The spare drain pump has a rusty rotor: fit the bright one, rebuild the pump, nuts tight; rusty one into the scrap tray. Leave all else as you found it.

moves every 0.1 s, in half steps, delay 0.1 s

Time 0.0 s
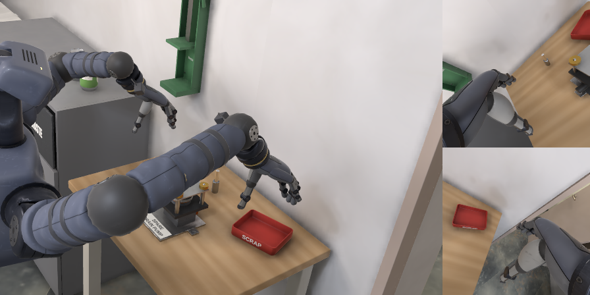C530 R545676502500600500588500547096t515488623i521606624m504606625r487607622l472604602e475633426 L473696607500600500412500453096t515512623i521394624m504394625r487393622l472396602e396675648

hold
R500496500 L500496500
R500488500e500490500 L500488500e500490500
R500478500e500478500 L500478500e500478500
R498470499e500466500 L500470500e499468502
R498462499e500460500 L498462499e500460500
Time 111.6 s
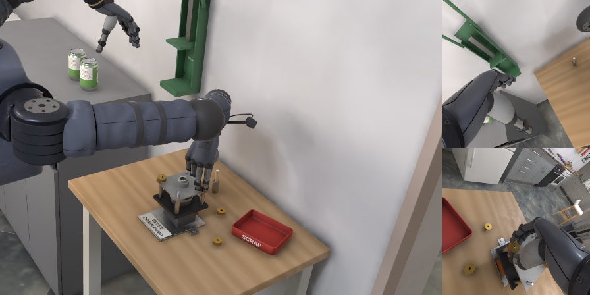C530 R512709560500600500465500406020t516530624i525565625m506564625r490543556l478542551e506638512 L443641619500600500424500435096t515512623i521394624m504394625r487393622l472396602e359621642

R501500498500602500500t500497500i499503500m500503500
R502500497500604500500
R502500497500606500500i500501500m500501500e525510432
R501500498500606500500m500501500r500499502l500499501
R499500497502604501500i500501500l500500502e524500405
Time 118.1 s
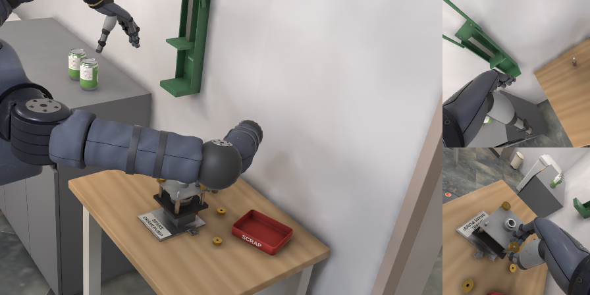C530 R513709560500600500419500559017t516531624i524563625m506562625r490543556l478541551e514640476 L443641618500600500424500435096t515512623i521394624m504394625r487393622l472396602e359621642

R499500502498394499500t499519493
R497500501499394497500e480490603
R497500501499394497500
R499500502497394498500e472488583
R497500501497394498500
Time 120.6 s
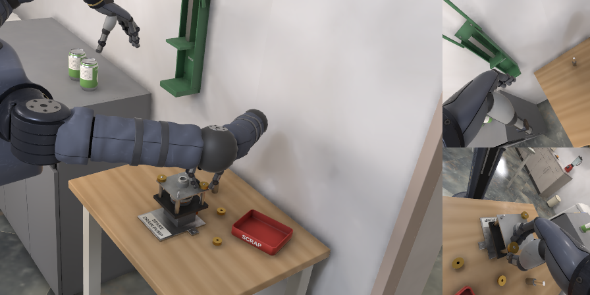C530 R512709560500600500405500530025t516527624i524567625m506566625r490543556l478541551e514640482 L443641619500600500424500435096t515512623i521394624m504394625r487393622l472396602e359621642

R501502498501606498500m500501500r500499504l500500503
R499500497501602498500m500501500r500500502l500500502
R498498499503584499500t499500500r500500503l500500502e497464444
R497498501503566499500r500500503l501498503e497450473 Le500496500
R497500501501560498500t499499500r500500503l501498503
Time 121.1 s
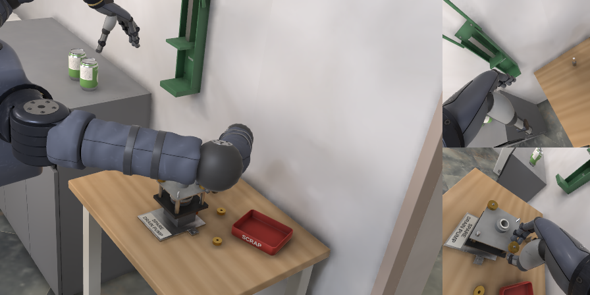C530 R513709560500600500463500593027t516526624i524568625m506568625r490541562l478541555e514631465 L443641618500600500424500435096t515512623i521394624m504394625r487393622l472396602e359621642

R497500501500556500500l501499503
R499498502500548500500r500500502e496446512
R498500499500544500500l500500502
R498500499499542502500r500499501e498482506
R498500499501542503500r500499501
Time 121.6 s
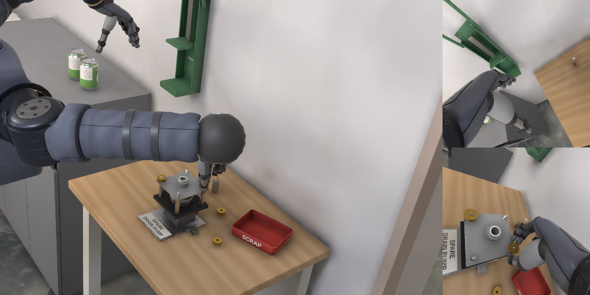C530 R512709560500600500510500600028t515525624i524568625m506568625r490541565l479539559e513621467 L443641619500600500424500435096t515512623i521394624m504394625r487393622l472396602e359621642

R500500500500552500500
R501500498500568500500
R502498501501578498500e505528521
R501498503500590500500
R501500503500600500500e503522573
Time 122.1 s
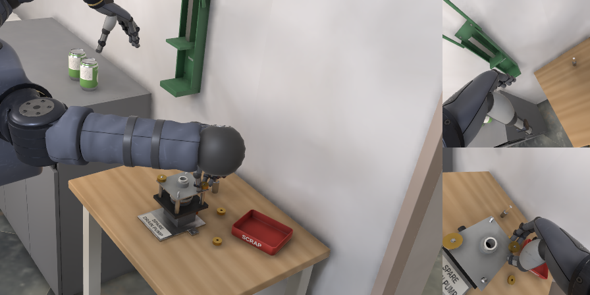C530 R512709559500600500558500582028t515525624i524568625m506568625r490540566l479539560e514627467 L443641618500600500424500435096t515512623i521394624m504394625r487393622l472396602e359621642

R501502503500604500500
R501500503498604499500e496516594
R500500500497604501500
R498502499497604501500e485526589
R498502499499604502500
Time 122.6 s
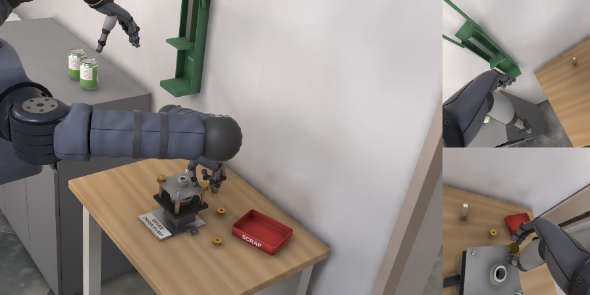C530 R513708560500600501600500499028t515525624i524568625m506568625r490540566l479539560e513633488 L443641619500600500424500435096t515512623i521394624m504394625r487393622l472396602e359620642

R497500501499606502500e480522571
R498502499499606502500e477498572
R500500500498598499500e477470565
R500498500498564499500e484470545
R499498502500524500500
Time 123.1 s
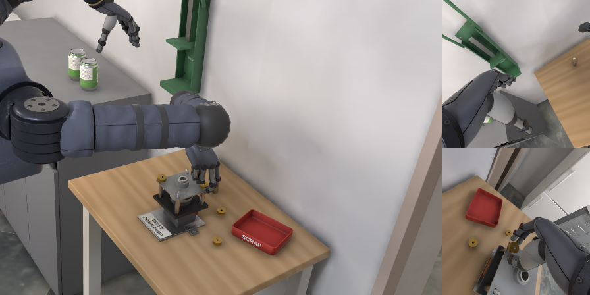C530 R512709560500600500550500414028t515525624i524568625m506568625r490540566l479539560e507633509 L443641619500600500424500435096t515512623i521394624m504394625r487393622l472396602e359621642

hold
R501500498
hold
hold
R500500500500498500500t500504500i499496500m500496500
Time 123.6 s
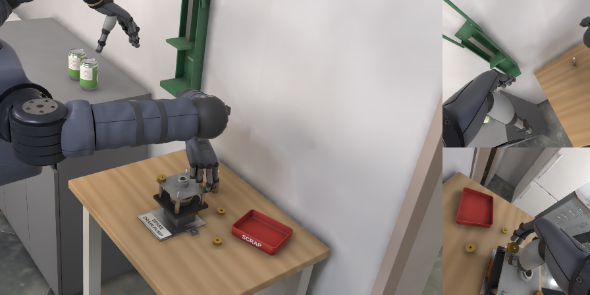C530 R512709560500600500546500411028t515525624i524568625m506568625r490540566l479539560e507633509 L443641618500600500424500435096t515512623i521394624m504394625r487393622l472396602e359621642

R500500500500494500500
R500500500500490500500t500504500i500496500m500496500
R500498500500480500500t500504500i500501500m500496500
R500498500500448500500t500502500i500499500m500499500
R500500500500414500500t501510497i499495498m500496498r500500498l500500498e513468463
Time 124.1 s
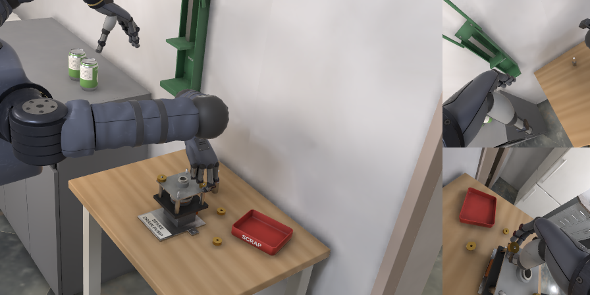C530 R512709560500600500558500419021t515529624i524565625m506564626r490540566l479539560e508631507 L443641619500600500424500435096t515512623i521394624m504394625r487393622l472396602e359621642

R500500500500398500500t501514496i499492498m500494497r500500497l501500497
R500500500500396500500t500511497i499495499
R501498498500396500500t500512496i499494498m500493497r500500497l501501497e517468429
R500498500500396500500t500514495i499494498m500492497r500500497
R500500500500396500500t500517495i499493498l500500498e513482414
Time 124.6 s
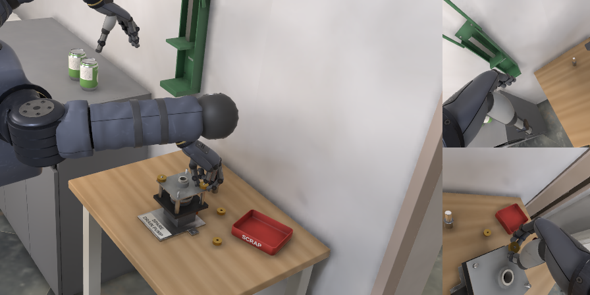C530 R512709560500600500600500501018t516530624i523563625m506563625r490540562l479540556e513623490 L443641619500600500424500435096t515512623i521394624m504394625r487393622l472396602e359621642

R500498500502396501500t501519494i499492498m500491497r500500497l500500498e510500400
R500498500502396501500m500491496l500500498
R500500500502398501500r500501497l500501498
R500500500500408500500t500518494l500501498e495476455
R497500501500416500500
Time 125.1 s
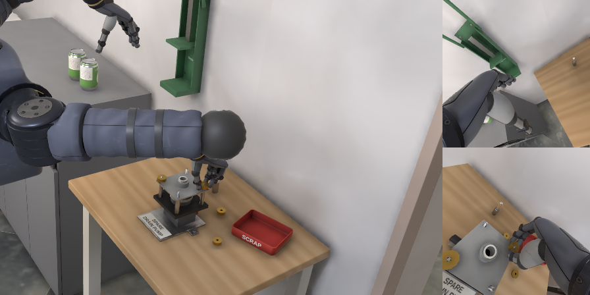C530 R513709560500600499556501583017t516531624i524563625m506563625r490541558l479540553e514621469 L443641618500600500424500435096t515512623i521394624m504394625r487393622l472396602e359621642

R496500502502428501500r499501499l500501499e490442518
R499498502502450501500
R499498502502468501500e490458532
R501498503500474500500m499490496r500501499e498490511
R501498503501474498500
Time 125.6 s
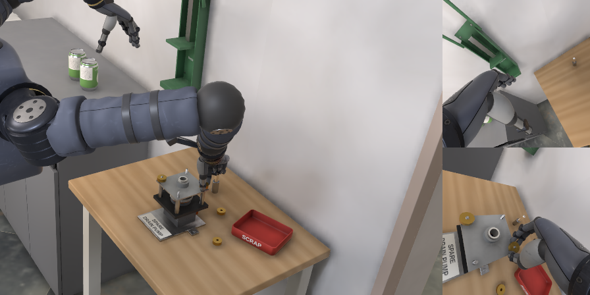C530 R512709560500600500508500600017t515531624i524562625m506564625r490542557l478542551e511610475 L443641619500600500424500435096t515512623i521394624m504394625r487393622l472396602e359621642

R501500503501474498500
R501498503500474500500
R501498503500474500500
R501500503500464500500e507570473
R501500503500444500500e506592480
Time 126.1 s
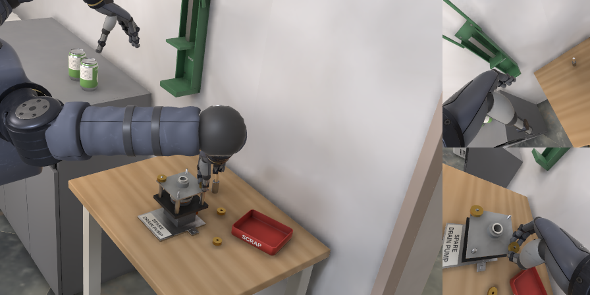C530 R512709560500600500486500599017t516531624i524562625m505563624r490542556l478542551e513620468 L443641618500600500424500435096t515512623i521394624m504394625r487393622l472396602e359621642

R502498501500430500500e502594501
R502500501500418500500
R500500500500404500500
R499500502500396500500
R499500502500394500500
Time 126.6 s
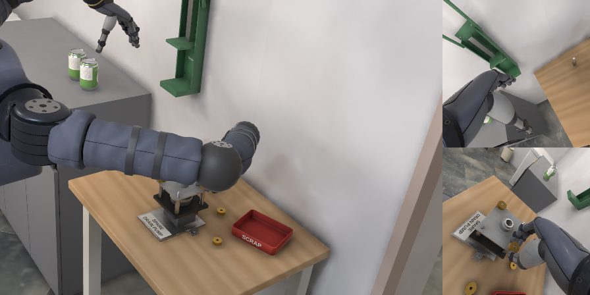C530 R513709560500600500420500560017t516531624i524562625m505562624r490542556l478542551e514641477 L443641618500600500424500435096t515512623i521394624m504394625r487393622l472396602e359621642

R499500502498394499500e489506607
R499500502497394501500
R499500502497394501500e476490602
R498500499498394499500
R498500499497392498500
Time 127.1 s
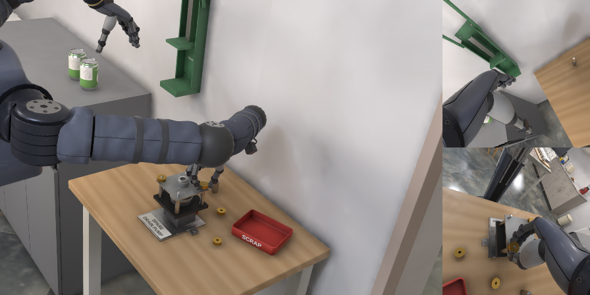C530 R513709560499600501403500476017t516531624i524563625m505562624r490542556l478542551e511641499 L443641619500600500424500435096t515512623i521394624m504394625r487393622l472396602e359621642

R498500499497394498500e477488562
R498500499498394499500t499518493m501493497
R498500499498394499500e489478526
R498500499497422498500
R498500499497464498500
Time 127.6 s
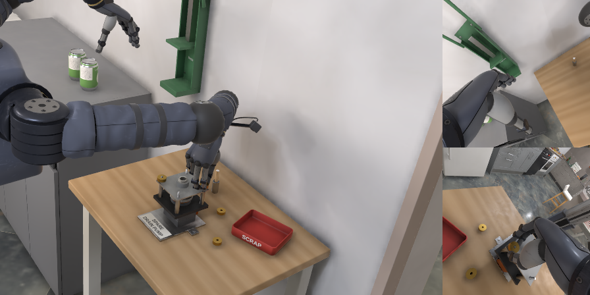C530 R512709560499600501467501406017t516531624i524563625m506563624r490542556l478542551e506637512 L443641619500600500424500435096t515512623i521394624m504394625r487393622l472396602e359621642

R500500500498490499500
hold
R499500497t499516495
R499500497501508498500t499508498i499496499m500496499
R498498499500518500500t501500500i500501500m500501500
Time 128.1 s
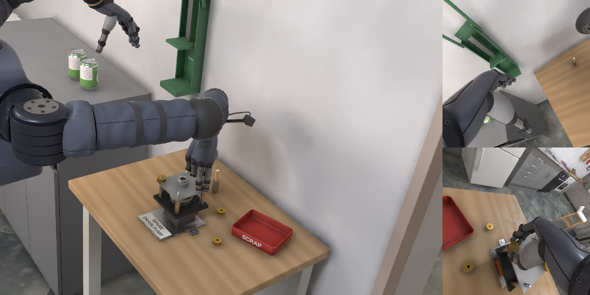C530 R513709560500600500483500401017t515531623i524563625m506563625r490542556l478542551e505636513 L443641619500600500424500435096t515512623i521394624m504394625r487393622l472396602e359621642

R498498499500544500500t501499500i500502500m500502500
R500500500500578500500t501498500i500503500m500503500e504516491
R501500498500598500500i500502500
R501500498500604500500e517512458
R502500497500604500500t500499500
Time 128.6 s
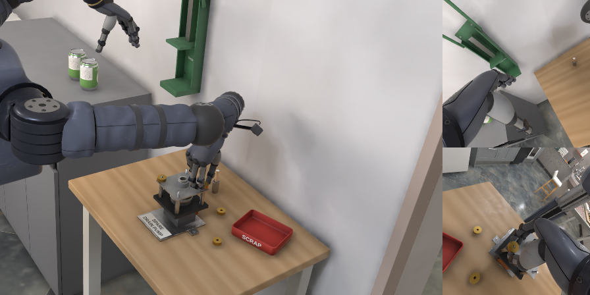C530 R512709560500600500428500431024t515528624i524566625m507567625r490542556l478542551e507640508 L443641619500600500424500435096t515512623i521394624m504394625r487393622l472396602e359621642

R501498498500604500500t500500499
R499500497502604501500t500499500i500501500r500500503l500499501e527504414
R501500498503604499500m500501500r500499503l501497503
R501498498501606498500t500499501
R498498499500606500500r500500502l501499505e509488395
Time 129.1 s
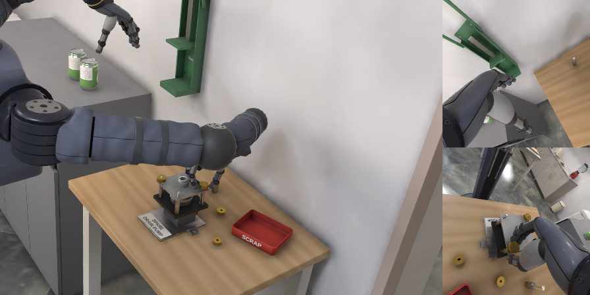C530 R513709560500600500401500513026t515527624i524567625m507567625r490542558l478540553e513641490 L443641619500600500424500435096t515512623i521394624m504394625r487393622l472396602e359621642

R498498499502604501500r500500502
R500498500503604499500i499501500e500472412
R498498499503592499500r500500502l500500502
R497498501503572499500r500500502l500500502e497454462 Le500500500
R499500502501560498500
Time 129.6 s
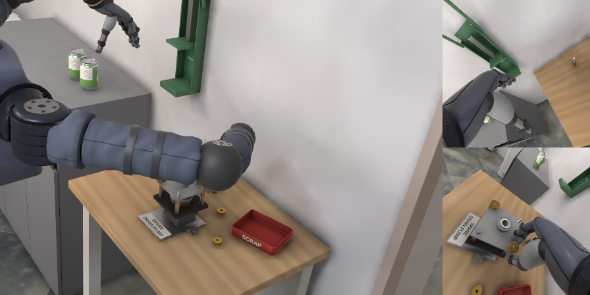C530 R513709560500600500460500591027t515526624i523568625m507568625r490542562l479539558e514633465 L443641618500600500424500435096t515512623i521394624m504394625r487393622l472396602e359621642

R500500500500556500500r500500502
R498500499500552500500r500500502e497450508
R498498499500548500500
R497498501499544502500r500499501e498472506
R497500501499544502500r500499501
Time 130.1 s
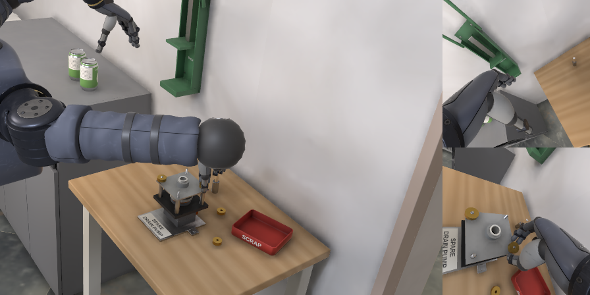C530 R512709560500600500507500600028t515526624i523568625m507568625r490542565l479539559e513622466 L443641619500600500424500435096t515512623i521394624m504394625r487393622l472396602e359621642

R500500500500550500500
R501500498500564500500r500499501
R503500499501578498500e505528513
R502500501501588498500
R499498504500598500500e506520562
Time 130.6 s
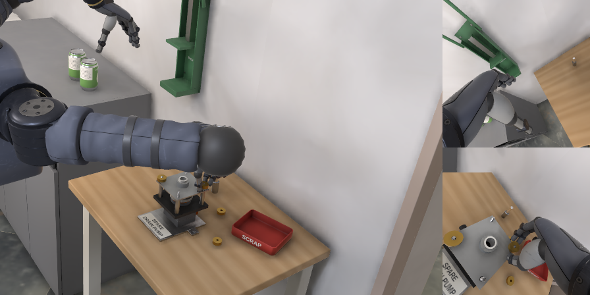C530 R512709559500600499555501583028t515526624i523568625m507568625r490540566l479539559e514627467 L443641618500600500424500435096t515512623i521394624m504394625r487393622l472396602e359621642

R499500504500604500500
R501500503498604499500e496518594
R500502500497604501500
R500500500499606502500e486520590
R498502499500606500500
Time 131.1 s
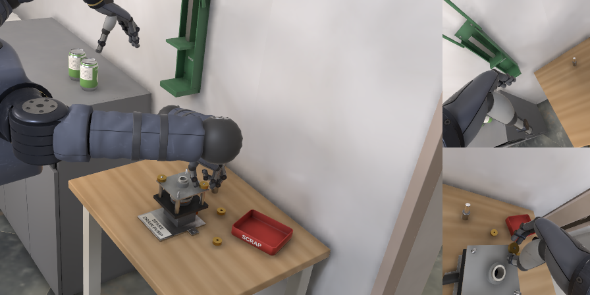C530 R513708560500600501600500493028t515526624i523568625m507568625r490540566l479539559e513634492 L443641619500600500424500435096t515512623i521394624m504394625r487393622l472396602e359621642

R498502499497604501500
R497502501496604502500e477504572
R497502501499604502500e477472569
R500498500500574500500e484470545
R500498500500530500500
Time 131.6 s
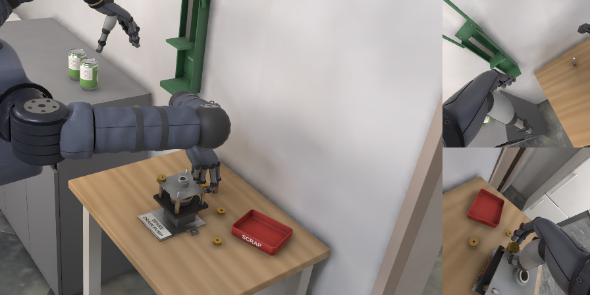C530 R512709560500600500551500414028t515526624i523568625m507568625r490540566l479539559e507634508 L443641619500600500424500435096t515512623i521394624m504394625r487393622l472396602e359621642

hold
hold
R501498498500496500500t500502500i500499500m500499500
R500498500500494500500t500505500i500495500m500496500
R499500502500490500500
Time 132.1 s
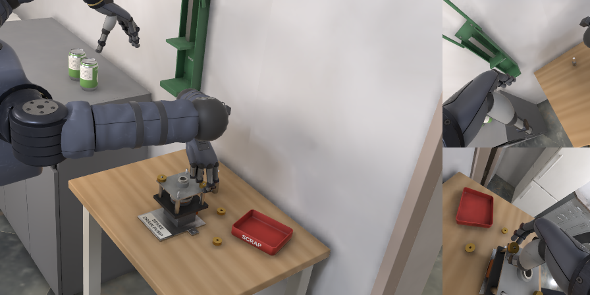C530 R513708560500600500547500412026t515527624i523568625m507567625r490540566l479539559e507634509 L443641618500600500424500435096t515512623i521394624m504394625r487393622l472396602e359621642

R500500500500480500500t500505500i500495500m500496500
R501500498500448500500t500503499i500499499m500499499
R501500498500414500500t500511496i499495498m500496498r500501498l500500499e513466463
R498500499500398500500t501519494i499493498m499492497r500500497l501500497
R499498497500396500500t500520493i499492498m499492497r500500497
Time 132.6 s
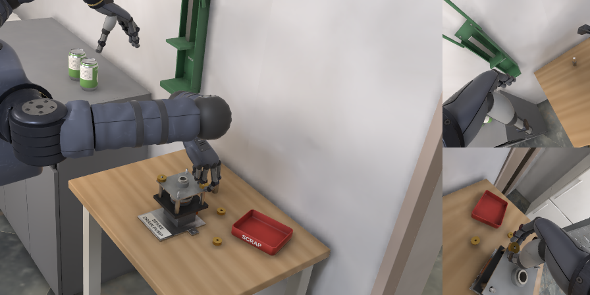C530 R513709560500600500577500437019t517530624i523563625m507564624r490540566l479539559e509630505 L443641619500600500424500435096t515512623i521394624m504394625r487393622l472396602e359621642

R499498497500396500500i499492498m499491497r500500497e517466429
R501498496500394500500i499491497r500500497l501500498
R502498497502394501500r500500497l500500498e511478413
R501500498502396501500t498519493r500500497l500500498e510496400
R501498498503396499500r500500497l500500498
